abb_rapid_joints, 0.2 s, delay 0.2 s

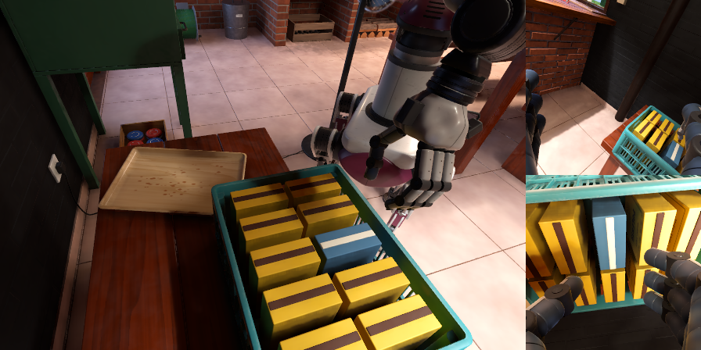R joints 132 -15 35 63 -57 -53 16, 720 19 289, 28 -15 -95, 68 72 9, 56, tips 0 -38 145, 23 36 147, 0 36 147, -23 36 147. L joints 143 119 49 141 6 20 -9, 554 396 476, 98 -16 -9, -13 -95 27, 126, tips 0 76 145, 23 -74 147, 0 -74 147, -23 -74 147. Torso joints 101. Camera 1103 -21 594, -67 -31 -67, -45 89 5
T_ROB_R: MoveAbsJ [131.9,-14.9,34.6,62.9,-56.9,-52.6,15.5], vmax, fine, tool0;
T_ROB_R: g_MoveTo 56.3;
T_ROB_R: Set_thumb [0.0,-37.7,144.7];
T_ROB_R: Set_index [23.0,36.3,146.6];
T_ROB_R: Set_middle [0.0,36.3,146.6];
T_ROB_R: Set_ring [-23.0,36.3,146.6];
T_ROB_L: MoveAbsJ [142.9,118.5,48.9,141.4,6.4,20.4,-9.1], vmax, fine, tool0;
T_ROB_L: g_MoveTo 126.1;
T_ROB_L: Set_thumb [0.0,75.8,144.9];
T_ROB_L: Set_index [23.0,-74.1,146.5];
T_ROB_L: Set_middle [0.0,-74.1,146.5];
T_ROB_L: Set_ring [-23.0,-74.1,146.5];
Set_torso [101.0];

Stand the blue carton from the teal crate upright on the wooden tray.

T_ROB_R: MoveAbsJ [129.5,-14.9,36.6,59.5,-59.3,-54.5,15.1], vmax, fine, tool0;
T_ROB_R: g_MoveTo 57.1;
T_ROB_R: Set_thumb [0.0,-37.6,144.8];
T_ROB_R: Set_index [23.0,36.7,146.6];
T_ROB_R: Set_middle [0.0,36.7,146.6];
T_ROB_R: Set_ring [-23.0,36.7,146.6];
T_ROB_L: MoveAbsJ [143.1,118.6,48.6,141.3,6.2,20.3,-9.0], vmax, fine, tool0;
